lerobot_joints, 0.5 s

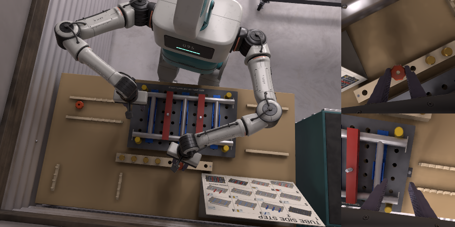R joints 113 41 -100 112 -72 89 57, 404 -156 949, 0 0 -100, 21 -98 0, 55. L joints 102 24 -102 81 89 -74 -128, 589 104 897, 27 -3 -96, -11 -99 0, 35. Torso joints 292. Base. Camera 659 95 2110, -23 -8 -97, -30 95 -1
{"right_j1.pos": 112.7, "right_j2.pos": 40.9, "right_j3.pos": -99.9, "right_j4.pos": 111.5, "right_j5.pos": -72.1, "right_j6.pos": 88.6, "right_j7.pos": 57.0, "right_grip.pos": 43, "left_j1.pos": 101.7, "left_j2.pos": 23.8, "left_j3.pos": -102.2, "left_j4.pos": 81.4, "left_j5.pos": 89.4, "left_j6.pos": -74.4, "left_j7.pos": -128.1, "left_grip.pos": 28, "t1.pos": 292.1, "forward.pos": 0.0, "left.pos": 0.0, "turn_left.pos": 0.0}

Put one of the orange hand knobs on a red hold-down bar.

{"right_j1.pos": 112.7, "right_j2.pos": 40.9, "right_j3.pos": -100.0, "right_j4.pos": 111.6, "right_j5.pos": -72.3, "right_j6.pos": 88.5, "right_j7.pos": 57.0, "right_grip.pos": 43, "left_j1.pos": 110.9, "left_j2.pos": 33.4, "left_j3.pos": -102.1, "left_j4.pos": 109.8, "left_j5.pos": 91.3, "left_j6.pos": -81.0, "left_j7.pos": -100.8, "left_grip.pos": 0, "t1.pos": 292.9, "forward.pos": 0.0, "left.pos": 0.1, "turn_left.pos": 0.0}
